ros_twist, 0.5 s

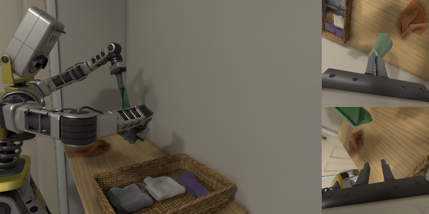R 456 -153 188, -2 71 -71, 78 -43 -45, 30. L 490 130 393, 10 -26 -96, -18 94 -27, 4. Base. Camera 181 -1028 532, 43 88 -21, 90 -43 4

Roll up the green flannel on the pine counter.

right_twist: {linear: {x: 0.003, y: 0.012, z: 0.001}, angular: {x: 0.13, y: -0.14, z: 0.10}}
right_gripper: {position: 0.030}
left_twist: {linear: {x: -0.003, y: 0.001, z: 0.001}, angular: {x: 0.00, y: 0.00, z: -0.37}}
left_gripper: {position: 0.002}
cmd_vel: {linear: {x: 0.000, y: 0.000}, angular: {z: 0.000}}
